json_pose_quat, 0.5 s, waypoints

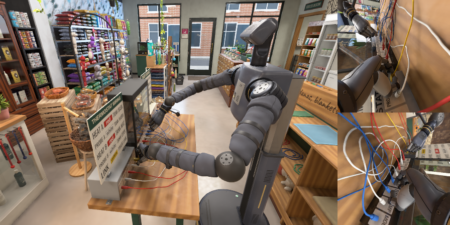R 620 -84 953, 66 -7 -75, 0 100 -9, 8, tips 18 30 106, 18 64 108, 6 43 74, -10 39 65, -22 39 60. L 634 209 924, 70 -1 -71, 1 100 0, 3, tips 20 -33 106, 19 -59 108, 6 -45 63, -10 -42 56, -22 -42 51. Base. Camera 388 901 1526, 10 -91 -41, -99 -11 0
{"right": {"position": [0.620, -0.084, 0.953], "rotation": [0.353, -0.014, 0.935, -0.043], "gripper": 0.008, "thumb": [0.018, 0.030, 0.106], "index": [0.018, 0.064, 0.108], "middle": [0.006, 0.043, 0.074], "ring": [-0.010, 0.039, 0.065], "little": [-0.022, 0.039, 0.060]}, "left": {"position": [0.634, 0.209, 0.924], "rotation": [0.380, 0.006, 0.925, -0.004], "gripper": 0.003, "thumb": [0.020, -0.033, 0.106], "index": [0.019, -0.059, 0.108], "middle": [0.006, -0.045, 0.063], "ring": [-0.010, -0.042, 0.056], "little": [-0.022, -0.042, 0.051]}, "base": [0.000, 0.000, 0.000]}

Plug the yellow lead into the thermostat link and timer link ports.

{"right": {"position": [0.631, -0.084, 0.925], "rotation": [0.353, -0.015, 0.935, -0.042], "gripper": 0.009, "ring": [-0.010, 0.040, 0.066], "little": [-0.021, 0.040, 0.059]}, "left": {"position": [0.644, 0.212, 0.925], "rotation": [0.384, 0.002, 0.923, -0.003], "gripper": 0.000, "thumb": [0.021, -0.055, 0.093], "index": [0.023, -0.039, 0.094], "middle": [0.007, -0.045, 0.063], "ring": [-0.011, -0.042, 0.056]}}
